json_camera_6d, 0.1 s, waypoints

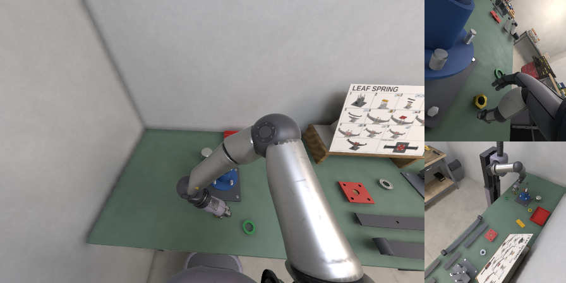R 20 270 557, 0 66 75, 95 24 -21, 57, tips 13 5 104, 20 74 105, 6 75 106, -9 34 55. Base. Head 4 49. Camera 646, 0 -66 -75
{"arm": {"position": [0.020, 0.270, 0.557], "rotation": [0.314, -0.714, 0.626, 0.950, 0.236, -0.207], "gripper": 0.057, "thumb": [0.013, 0.005, 0.104], "index": [0.020, 0.074, 0.105], "middle": [0.006, 0.075, 0.106], "ring": [-0.009, 0.034, 0.055]}, "base": [0.000, 0.000, 0.000], "head": [0.075, 0.849]}

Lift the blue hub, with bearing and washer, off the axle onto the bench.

{"arm": {"position": [0.029, 0.157, 0.494], "rotation": [0.314, -0.714, 0.626, 0.949, 0.235, -0.208], "gripper": 0.072, "thumb": [0.013, -0.002, 0.104], "index": [0.020, 0.082, 0.105], "middle": [0.005, 0.081, 0.105], "ring": [-0.009, 0.034, 0.054]}, "base": [0.000, 0.000, 0.000], "head": [0.079, 0.847]}
